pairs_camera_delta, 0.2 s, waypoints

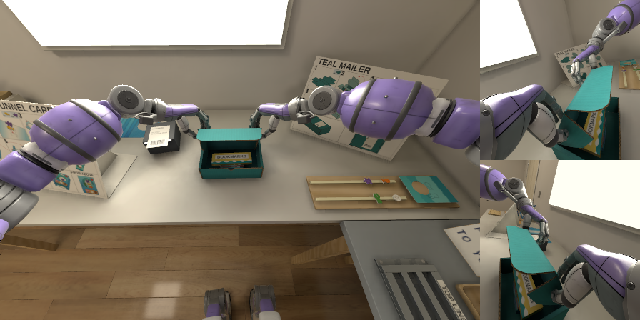R 59 -94 547, -38 60 70, -68 -69 23, 21, tips 15 28 124, 20 64 125, 4 63 124, -12 61 121. L -128 -91 545, 38 60 70, -67 71 -24, 19, tips 14 -30 123, 21 -64 125, 4 -65 124, -12 -62 122. Base. Camera 1328, 0 -59 -80

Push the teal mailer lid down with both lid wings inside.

R: position x=+0 y=+28 z=+4 rotation rx=+8.4 ry=-3.5 rz=+3.3 grip=-16 thumb thumb_x=+0 thumb_y=+9 thumb_z=-2 index index_x=+1 index_y=-5 index_z=-1 middle middle_x=+0 middle_y=+1 middle_z=+0 ring ring_x=+0 ring_y=+0 ring_z=+0 | L: position x=+0 y=+28 z=+4 rotation rx=+8.8 ry=+3.2 rz=-3.3 grip=-16 thumb thumb_x=+1 thumb_y=-8 thumb_z=-2 index index_x=+0 index_y=+5 index_z=-1 middle middle_x=+0 middle_y=+1 middle_z=+0 | base forward=+0 left=+0 turn_left=+0.0
